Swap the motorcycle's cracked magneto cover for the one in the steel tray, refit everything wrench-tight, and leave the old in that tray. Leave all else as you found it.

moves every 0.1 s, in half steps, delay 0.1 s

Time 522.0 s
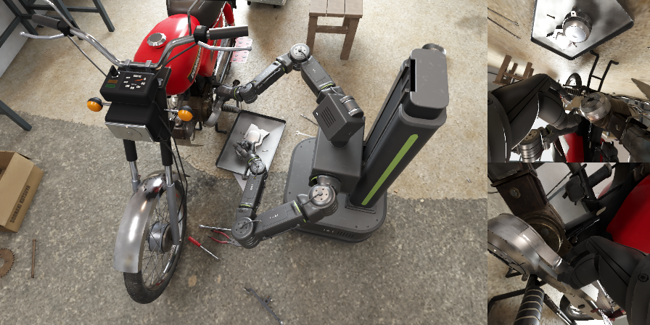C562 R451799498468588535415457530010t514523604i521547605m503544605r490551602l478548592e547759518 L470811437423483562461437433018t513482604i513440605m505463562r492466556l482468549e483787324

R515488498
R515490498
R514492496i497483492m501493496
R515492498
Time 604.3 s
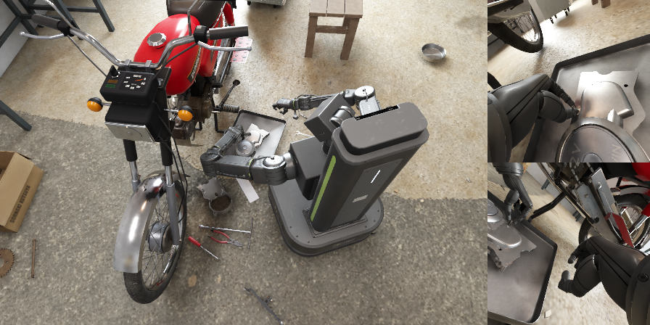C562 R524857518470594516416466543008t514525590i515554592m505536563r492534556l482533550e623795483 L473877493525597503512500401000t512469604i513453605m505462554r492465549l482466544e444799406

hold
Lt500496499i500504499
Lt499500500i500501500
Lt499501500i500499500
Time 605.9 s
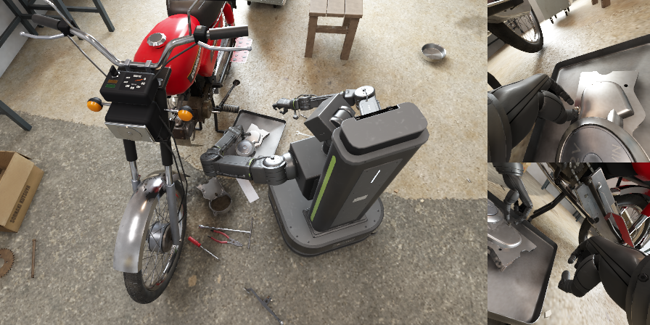C562 R524857518470594516416466543008t514525590i515554592m505536563r492534556l482533550e623795483 L473877493525597503512500401004t512473605i513449606m505464562r492466555l482468548e444799406

hold
L500496500
L500488500l500499501
L498476499t500502500i499498500
L495462496497496503500t500507500i499493500
L487454491495492509500t500513500i499487500
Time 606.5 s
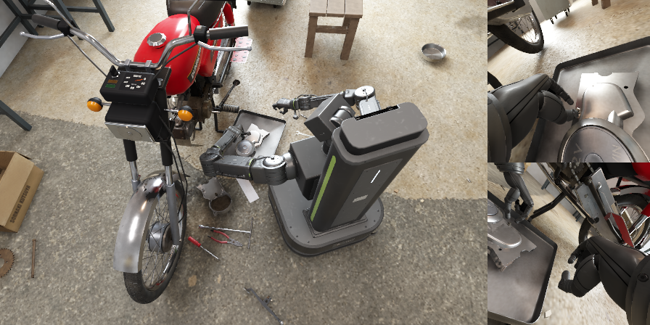C562 R524857518470594516416466543008t514525590i515554592m505536563r492534556l482533550e623795483 L473875493525597503512500401005t512474605i513448606m505464562r492466555l482467550e444798406

L475462483490488518500t501512500i500487500
L464476474488482526500
L457490467484478531500
L452496466484476534500
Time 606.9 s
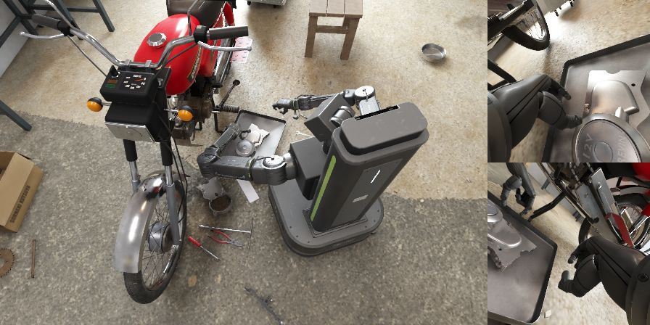C562 R524857518470594516416466543008t514525590i515554592m505536563r492534556l482533550e623795483 L468870489515599499520496402024t513486605i513435606m505464562r492466555l482467550e442795403

L450500466484476534500t500501500
L450500466484476534500
L451502465484476534500
L452500466484476534500
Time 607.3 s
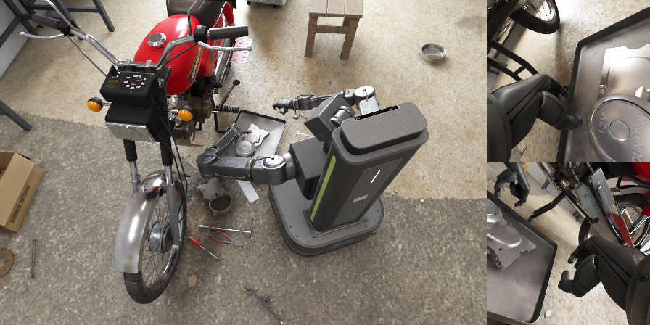C562 R524857518470594516416466543008t514525590i515554592m505536563r492534556l482533550e623795483 L459870483496599490535492407025t513487605i513434606m505464562r492466555l482467550e441794402

L452500466482476535500
L451502468482476535500e505500518
L451502468482476535500
L451502468482476535500
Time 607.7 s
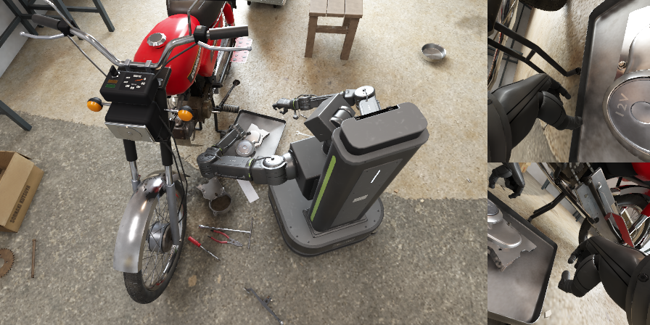C562 R524857518470594516416466543008t514525590i515554592m505536563r492534556l482533550e623795483 L450870477479595479550492414025t513487605i513434606m505464562r492466555l482467550e441795403

L451502468484476534500
L454506468482476532500e510482540
L455508466482476532500e513446570
L454504468482478532500e522422594
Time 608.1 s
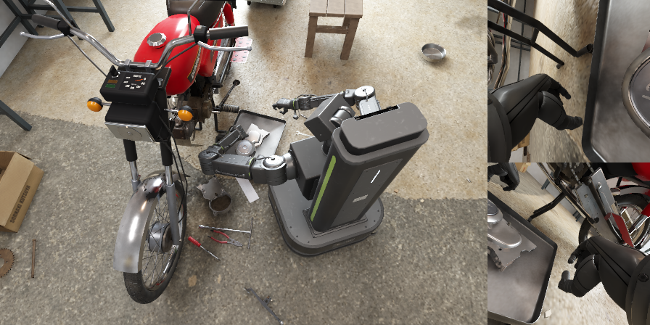C562 R524857518470594516416466543008t514525590i515554592m505536563r492534556l482533550e623795483 L442871471466587466563494422025t513487605i513434606m505464562r492466555l482467550e443795406

L453498472485480529500e527428587
L457494479489484525500e529450570
L474494488494488516500e520472541
L488496495496494507500
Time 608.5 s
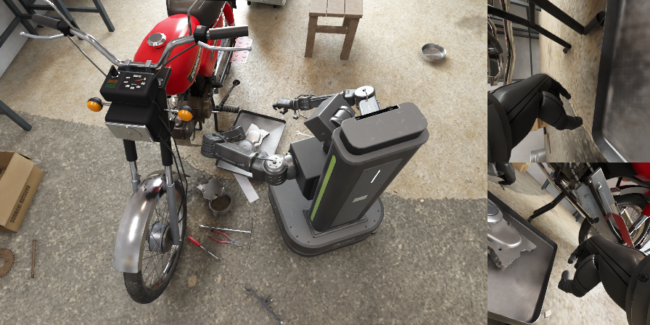C562 R524857518470594516416466543008t514525590i515554592m505536563r492534556l482533550e623795483 L434871466456578455571499430025t513487605i513434606m505464562r492466555l482467550e446783420

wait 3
L501498498
hold
Lt500503500i500497500
Lt500510501i500489501
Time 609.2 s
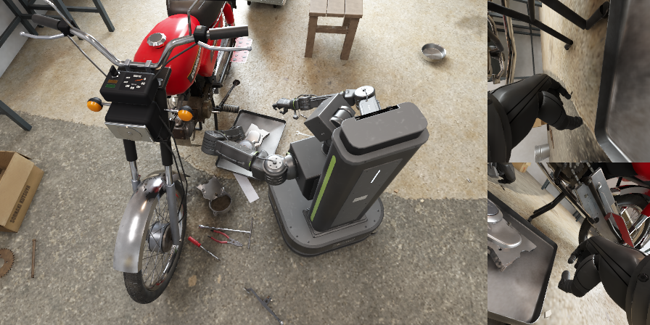C562 R524857518470594516416466543008t514525590i515554592m505536563r492534556l482533550e623795483 L434871466456576453572500431025t513487605i513434606m505464562r492466555l482467550e447782422

Lt500518500i500482499
Lt500520499i500481498
Lt500514497
Lt500507498
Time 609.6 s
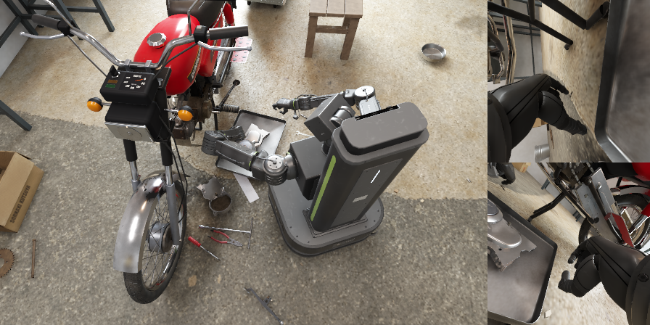C562 R524857518470594516416466543008t514525590i515554592m505536563r492534556l482533550e623795483 L434871466456576453572499431050t513503605i513417605m505464562r492466555l482467550e447782422

hold
hold
hold
hold
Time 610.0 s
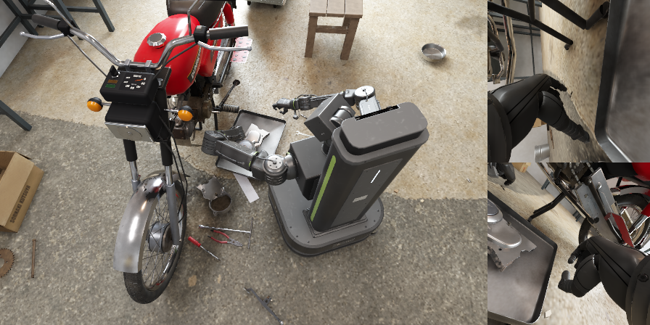C562 R524857518470594516416466543008t514525590i515554592m505536563r492534556l482533550e623795483 L434871466456576453572499431060t513510603i513411604m505464562r492466555l482467550e447782422

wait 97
L484504500t500495501i500506501
L467510501499502502500t500490499i500511497
L446518501497502503500t500487495i500515490
L432522502498502506500t500486488i500513487
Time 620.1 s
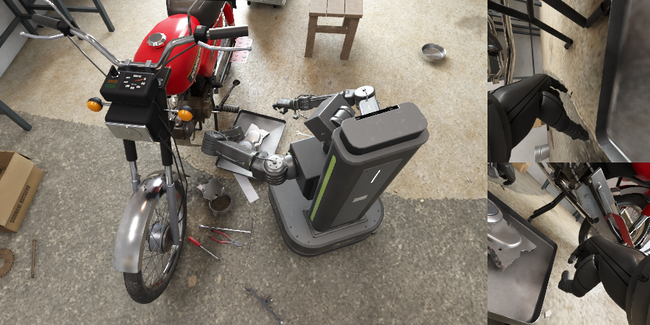C562 R524857518470594516416466543008t514525590i515554592m505536563r492534556l482533550e623795483 L431872466456576453572499431052t513506604i513418605m505464562r492466555l482467550e447782422

L425526501498502506500t500489488i501510490
L422526501498502506500t500489492i501510496
L421526502496502505500t501490496i501510499e504538493
L421526502496502505500t501491499i501512500e505544488
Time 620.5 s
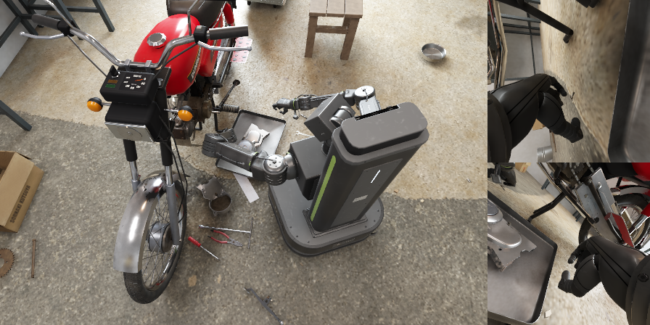C562 R524857518470594516416466543008t514525590i515554592m505536563r492534556l482533550e623795483 L419876466453574452572500430028t513490592i513434592m505464562r492466555l482467550e447786421

L422526501496502505500t501489500i500505500e508548488
L425524501t501492500i501505500e509548489
L428522503499502504500t500497500i500503499
L431520503t500495496i502514494m500500498r500500499l500500499
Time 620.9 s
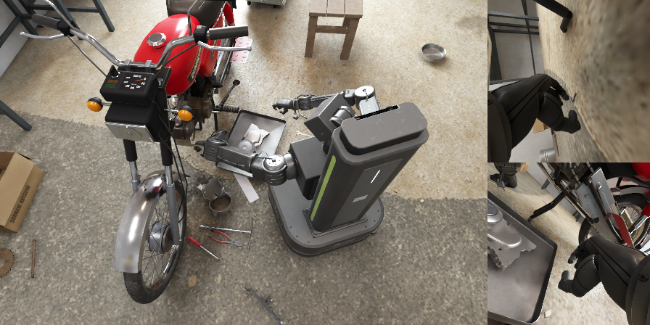C562 R524857518470594516416466543008t514525590i515554592m505536563r492534556l482533550e623795483 L406881466451572450571499430011t514478591i514444592m505464562r492466555l482467550e448793419

L435516504t500502499i500501500m499500500r500500501l500500501
L439514505t500499499i500502500r500500501l501500500
L451510508t500501502i499494503m500500501r500500501l500500501
L462508507
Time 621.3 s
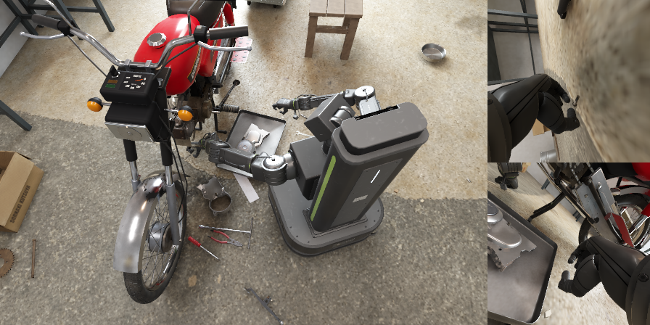C562 R524857518470594516416466543008t514525590i515554592m505536563r492534556l482533550e623795483 L395884467451571450571500430007t514476589i515449590m505464562r492466556l482467550e452800421

L477502501
L490500502
Li500499500
hold
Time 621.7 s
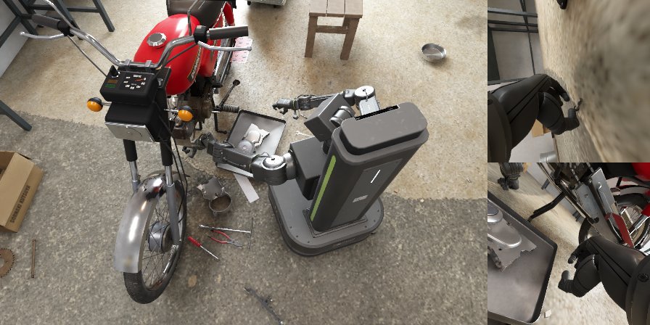C562 R524857518470594516416466543008t514525590i515554592m505536563r492534556l482533550e623795483 L390885467450571450571500429008t514476591i515446592m505464562r492466556l482467550e455804423

hold
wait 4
L501496498
hold
hold
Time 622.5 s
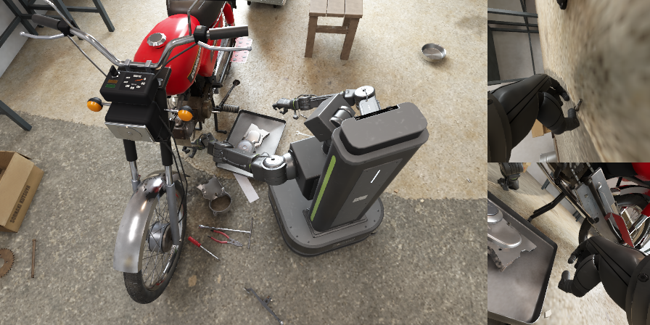C562 R524857518470594516416466543008t514525590i515554592m505536563r492534556l482533550e623795483 L390885468450571450571500429009t514476591i515446592m505464562r492466556l482467550e455804423

hold
L501508498505500504500
L501516498506500508500
L501516498506500508500
hold
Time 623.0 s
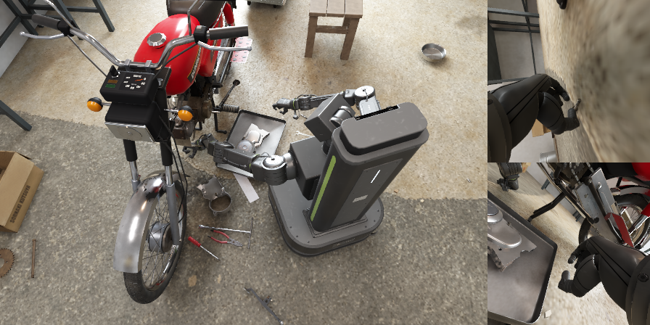C562 R524857518470594516416466543008t514525590i515554592m505536563r492534556l482533550e623795483 L390887467449571452571503429009t514476591i515446592m505464562r492466556l482467550e456805423

hold
hold
hold
L503500500
L503502500
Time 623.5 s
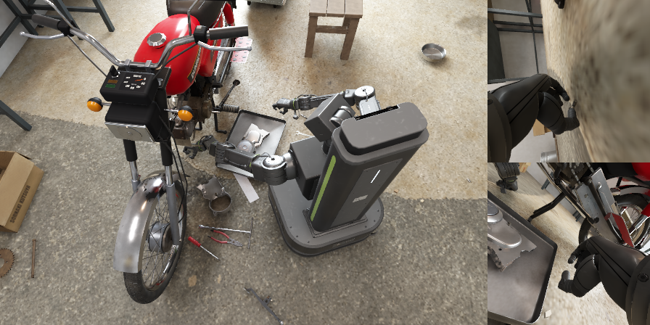C562 R524857518470594516416466543008t514525590i515554592m505536563r492534556l482533550e623795483 L390888467448571453571505429009t514476591i515446592m505464562r492466556l482467550e457807423

L503504500
L500506500
L500506500
L498506499501500498500
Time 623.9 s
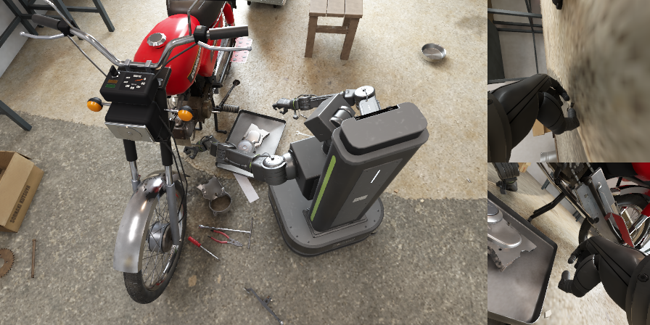C562 R524857518470594516416466543008t514525590i515554592m505536563r492534556l482533550e623795483 L390889468448571453571505429009t514476591i515446592m505464562r492466556l482467550e458808423

L501506498t501500500
L501498498500500500500
hold
hold
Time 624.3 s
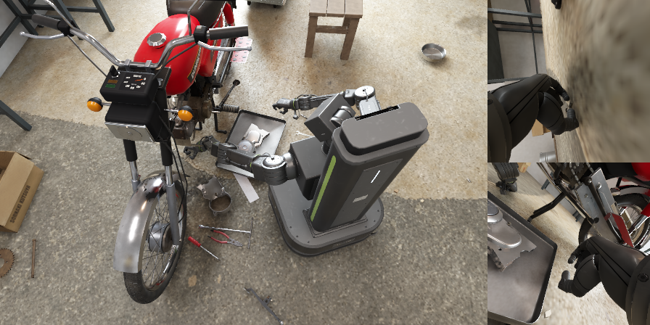C562 R524857518470594516416466543008t514525590i515554592m505536563r492534556l482533550e623795483 L390889468448571453571505429009t513476590i515445592m505464562r492466556l482467550e460809424

Lt502500500
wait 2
Lt502499500i500502500
L502498501503500500500t501496500i500505500
hold
Li501505500
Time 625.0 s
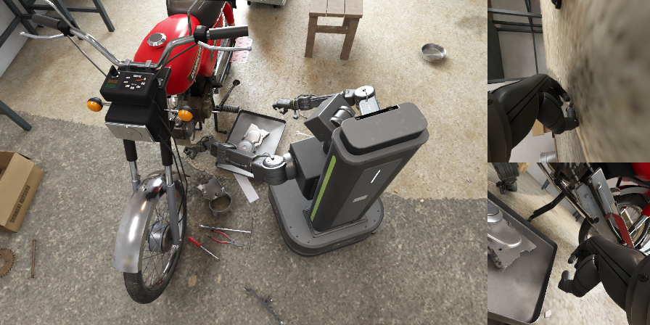C562 R524857518470594516416466543008t514525590i515554592m505536563r492534556l482533550e623795483 L390889468448571453571505429006t514474590i515448592m505464562r492466556l482467550e459809424

Li501505500
Lt501498500i501505500
L500498497t500498500i500506499
Lt500497500i501506499
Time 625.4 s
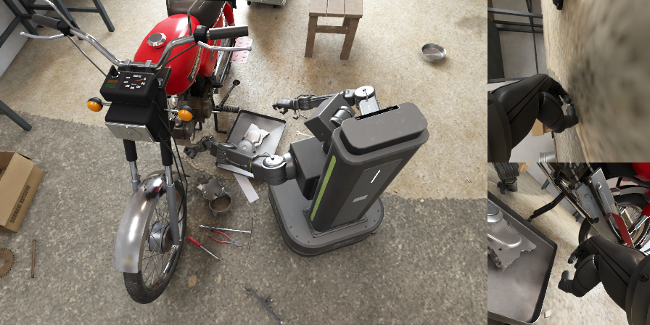C562 R524857518470594516416466543008t514525590i515554592m505536563r492534556l482533550e623795483 L390889468448571453571506430001t515471590i516453592m505464562r492466556l482467550e459808424

Lt500496500
Lt500496500
Lt500500499i500502499
Lt500497498i500505497m500500498r500500498l501500498
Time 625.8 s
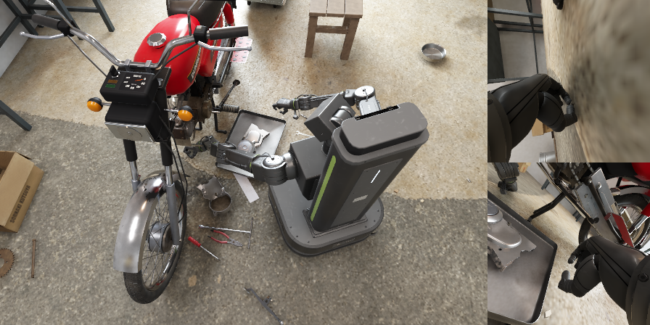C562 R524857518470594516416466543008t514525590i515554592m505536563r492534556l482533550e623795483 L390889468448571453571506430000t514469591i516456592m505464562r492466556l482467550e459808423

Lt501497498m500500497
Lr500500497
Lt501496498m500500497l500500498
Lr500500498l500500498
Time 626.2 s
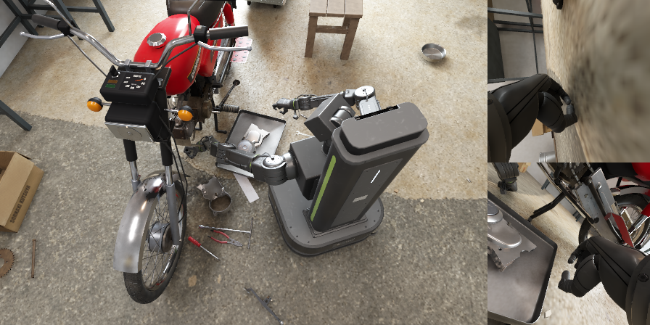C562 R524857518470594516416466543008t514525590i515554592m505536563r492534556l482533550e623795483 L390889468448571453571506429000t514470590i516456592m505464559r492466553l482467548e459808423

Lm500500497r500500498l500500498
Lr500500498l500500498
hold
Lm500500498r500500498l500499498
hold
L500496500
L501494498
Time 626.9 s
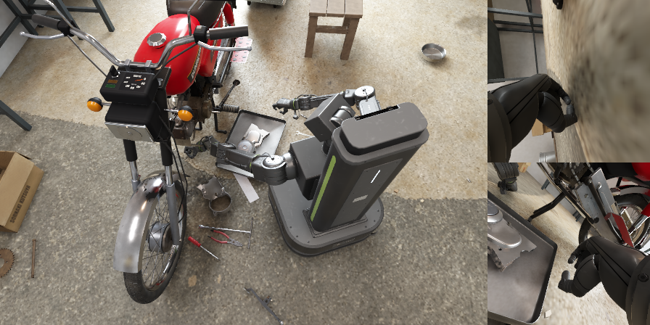C562 R524857518470594516416466543008t514525590i515554592m505536563r492534556l482533550e623795483 L390889468448571453571506429000t514469590i516456592m506463555r492466550l482466544e459808423

L501490498m500499499r500499499l500499499
L501486498t500498499i500503499m500499500l500499500
L500484500m500500501r500499500l500500501
L500482500t500498499m500500502r500499501
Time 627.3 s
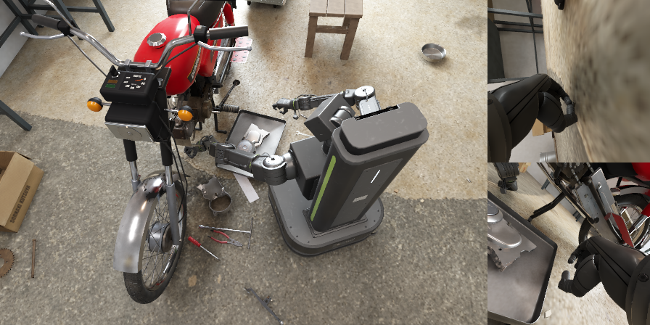C562 R524857518470594516416466543008t514525590i515554592m505536563r492534556l482533550e623795483 L390888468448571453571506429000t515469590i516457592m506463554r492466549l482465544e457807423

L500482500t500497499i500502498m500500502
L500484500m500500502r500500501l500501501
L500488500i500502499
Li500503499
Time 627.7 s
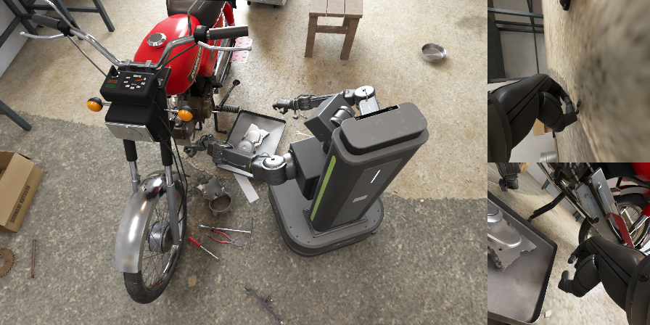C562 R524857518470594516416466543008t514525590i515554592m505536563r492534556l482533550e623795483 L390886468448571453571506429000t514468590i516458591m506463556r492465550l482466545e455804422

Lt501497499i501503499m500500499l501500500
Li501504498r500499499l501499499
Li500503498m500500498
Lt500498500i500502499m499500500
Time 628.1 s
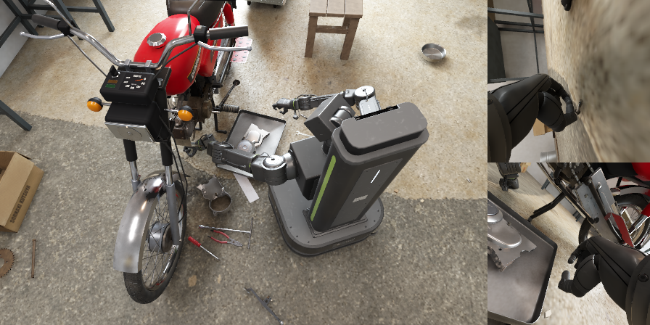C562 R524857518470594516416466543008t514525590i515554592m505536563r492534556l482533550e623795483 L390885468448571453571506429000t515468590i517459591m506463556r492465550l482466545e454803422

Lm500500501r499500501
Lt500498499l500500501
Lm500500501r500501501
Ll500501501
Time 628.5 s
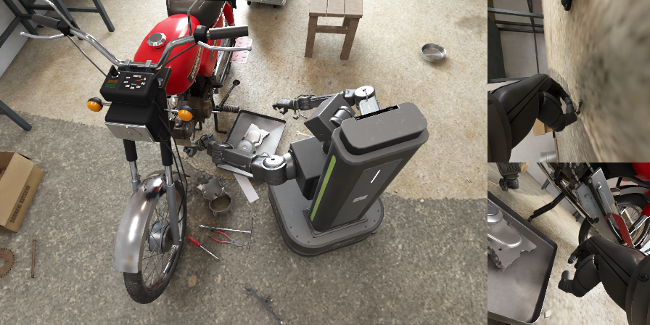C562 R524857518470594516416466543008t514525590i515554592m505536563r492534556l482533550e623795483 L390885468448571453571506429000t514468590i516459591m506463556r491465550l482466545e454803422

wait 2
Li500501499
hold
L500498497t500500499i500499499m500500501r500500501l500500501
L498500493498496499500t500504500i499493500m500501503r500500502
L495502490500494497500t500508501i499488501m500501504r500500503l500501503
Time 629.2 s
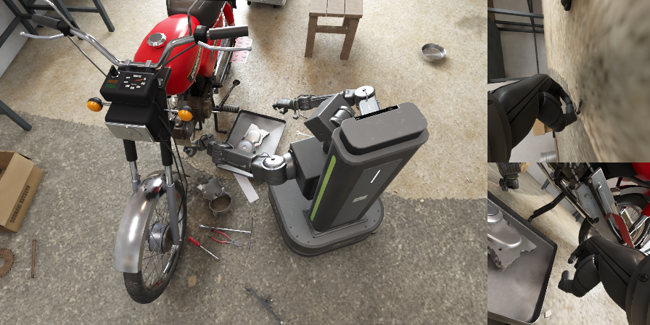C562 R524857518470594516416466543008t514525590i515554592m505536563r492534556l482533550e623795483 L390885468448571453571506429000t514468590i516458591m505463557r492466551l482467546e454803421

L495506488498492496500i498489501l500501503
L495506488498492496500m500500502l501501502
L495504490500494497500m500499502r500500502l501500501
hold
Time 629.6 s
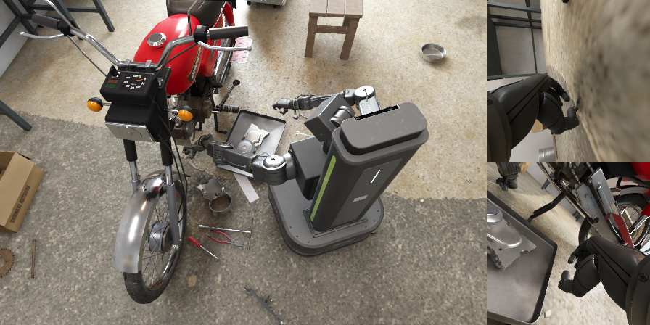C562 R524857518470594516416466543008t514525590i515554592m505536563r492534556l482533550e623795483 L389886466451572451573504432007t514475591i515446592m505464561r492466554l482468549e455805422

L500498497500498500500
L501498498r500501501
hold
hold
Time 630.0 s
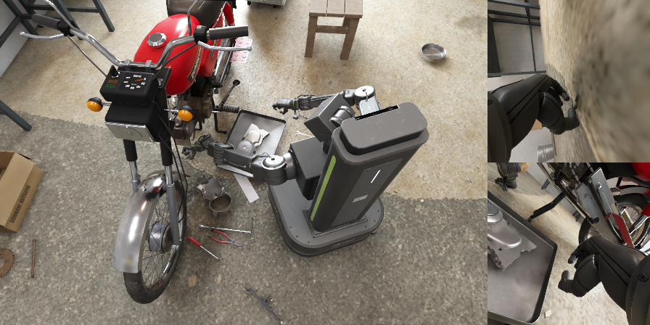C562 R524857518470594516416466543008t514525590i515554592m505536563r492534556l482533550e623795483 L389887465453572450575503434008t514475591i514445592m505463562r492466555l483468550e456805422

hold
L500498500
L500502500
L500504500
L500506500
L500508500
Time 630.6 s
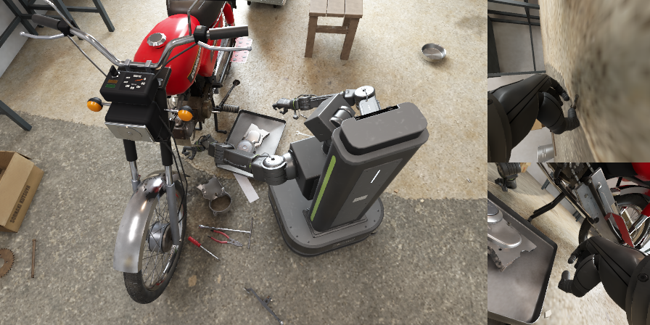C562 R524857518470594516416466543008t514525590i515554592m505536563r492534556l482533550e623795483 L389888465453572450575503434009t514476591i514445592m505463562r492467556l483467550e457806422

L500510500
L501510498
L501508498
L501508498
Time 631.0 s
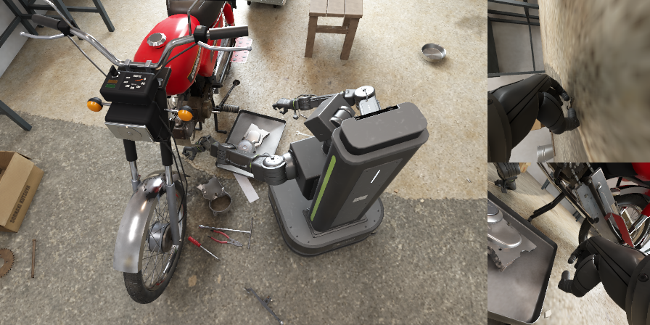C562 R524857518470594516416466543008t514525590i515554592m505536563r492534556l482533550e623795483 L389889465453572450575503434009t514476591i514445592m505463562r492467556l483467550e460809424

L501498498
hold
Li500501500
Lt501500501
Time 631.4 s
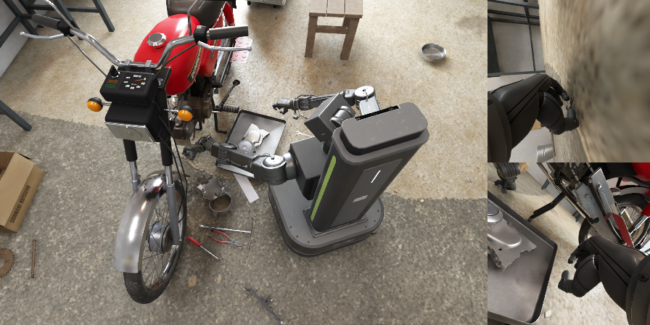C562 R524857518470594516416466543008t514525590i515554592m505536563r492534556l482533550e623795483 L389889465453572450575503434009t514475590i514445592m505463562r492467556l483467550e460810424

Lt502500501
hold
Lt501498500i500503500
Lt501496500i501505500
Li501505500
Li501505500
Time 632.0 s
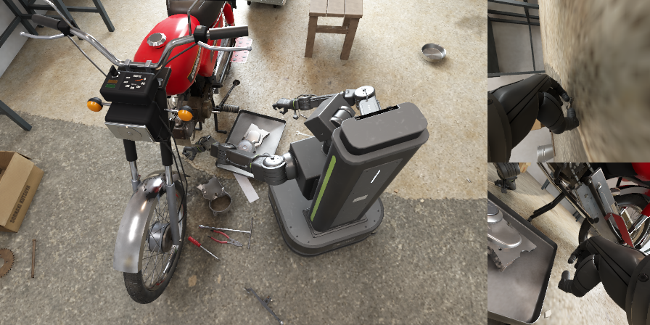C562 R524857518470594516416466543008t514525590i515554592m505536563r492534556l482533550e623795483 L389889465453572450575503434006t514474590i515448592m505463562r492467556l483467550e459809423

Li500505500
Lt500498500i500506500
Lt500497500i501506499
Lt500496500i501506499
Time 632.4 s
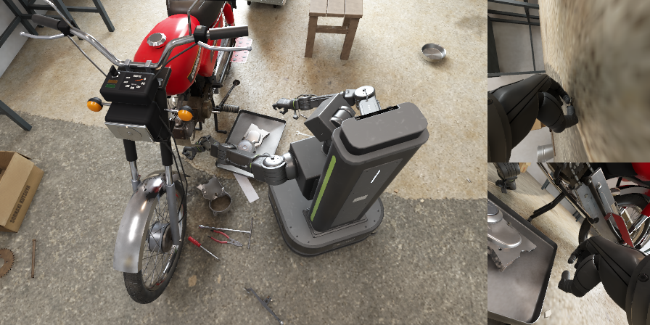C562 R524857518470594516416466543008t514525590i515554592m505536563r492534556l482533550e623795483 L389889465453572450575503434000t515471591i515453593m505463562r492467556l483467550e459809424

L501500498t500496500
L501500498501500498500t500500499i500502499
Lt501498498i501504497m500500499r500500499
Lt501497498i501505497m500500497r500500497l500500498
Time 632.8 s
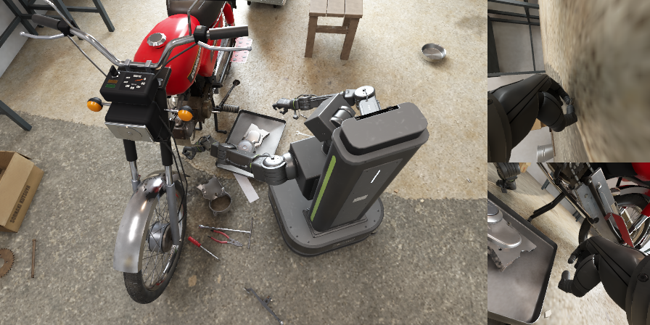C562 R524857518470594516416466543008t514525590i515554592m505536563r492534556l482533550e623795483 L389889465453572450575503434000t514469591i516455593m505463562r492467556l483467550e459809424

L503498500t501496498
Lm500500497
L501500498m500500497r500500498l500500498
Lr500500498
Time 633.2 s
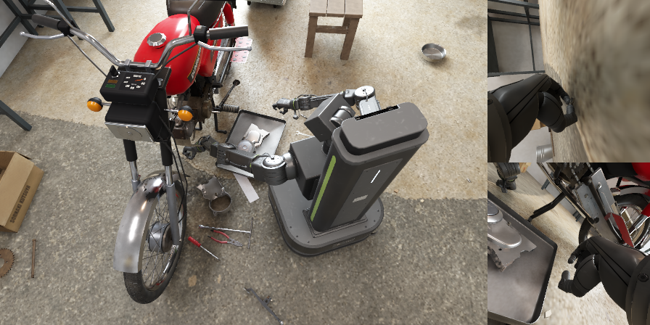C562 R524857518470594516416466543008t514525590i515554592m505536563r492534556l482533550e623795483 L389889465453573450575503434000t515469590i516455592m505463559r492467553l482467548e459809423

Lm500500497r500500498l501500498
Lr500500498l501499498
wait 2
L504500501m500499499r499499499l500499499
L509500505503498497500
L515502510507496495500
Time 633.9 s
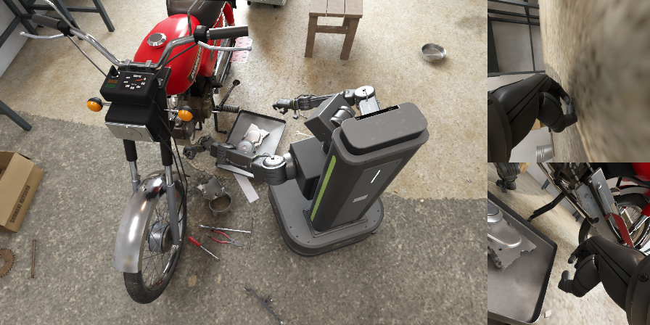C562 R524857518470594516416466543008t514525590i515554592m505536563r492534556l482533550e623795483 L389889465453573450575503434000t515469590i516455592m506463555r492466550l483466545e459809423

L521504513511496491500
L527506515515496486500r500499499
L530510518517496483500
L533514521519494482500
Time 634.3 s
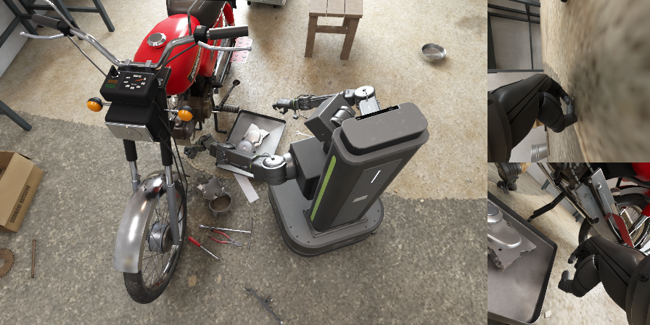C562 R524857518470594516416466543008t514525590i515554592m505536563r492534556l482533550e623795483 L391889467457577453577503436000t514469590i516455592m506462555r492466549l482466544e458807423

L535516520521494482500
L538518523523494480500
L540518524521494479500
L541518526521494479500
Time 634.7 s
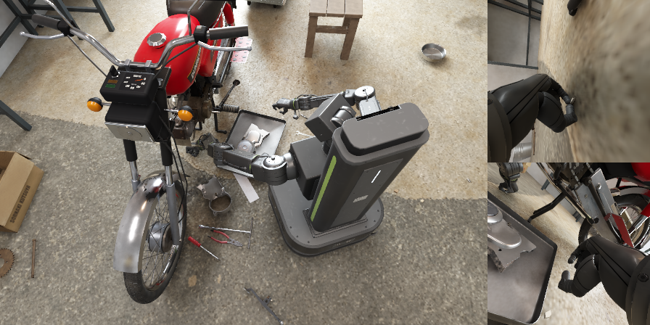C562 R524857518470594516416466543008t514525590i515554592m505536563r492534556l482533550e623795483 L395890470465585460579503439000t515469590i516455591m506462555r492465549l482466544e455805421

L544518525521494479500
L543518524521496479500
L538516523519496482500
L534514519514496483500
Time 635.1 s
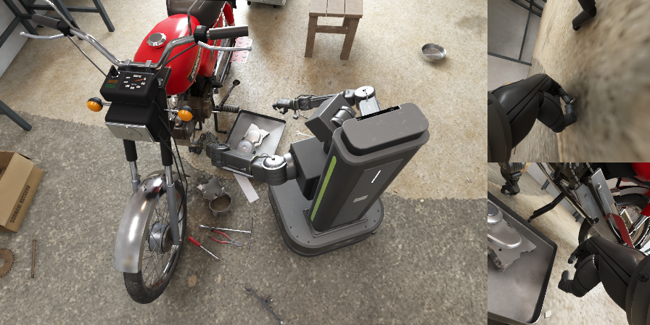C562 R524857518470594516416466543008t514525590i515554592m505536563r492534556l482533550e623795483 L400890474476592470582503443000t514468589i516455590m506462554r492465549l482466544e452803419

L528512514511498488500
L522510511508500491500
hold
L512508505
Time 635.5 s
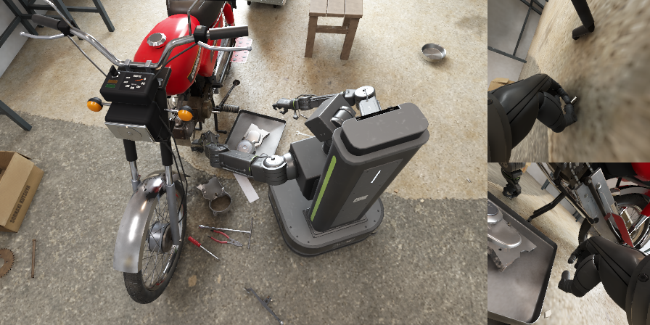C562 R524857518470594516416466543008t514525590i515554592m505536563r492534556l482533550e623795483 L405891477485596479583501445000t514468589i516455590m506462554r492465549l482466544e451802417

L510506504
L509504502
L507506501498500499500
hold
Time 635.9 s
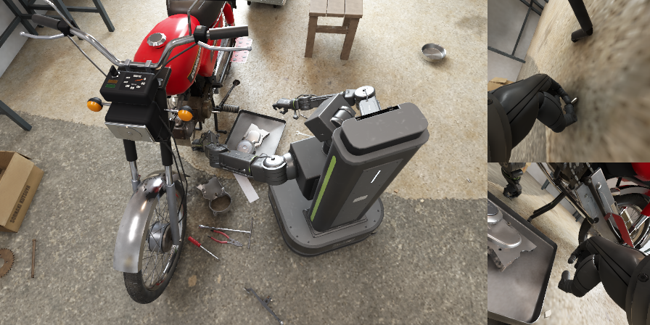C562 R524857518470594516416466543008t514525590i515554592m505536563r492534556l482533550e623795483 L405890478486597480583501445000t514468589i516455591m506462554r492465549l482466544e451802417

hold
L506506500
hold
L500500500500500500500t501498499i501504499
L503498500t500499500i500501500
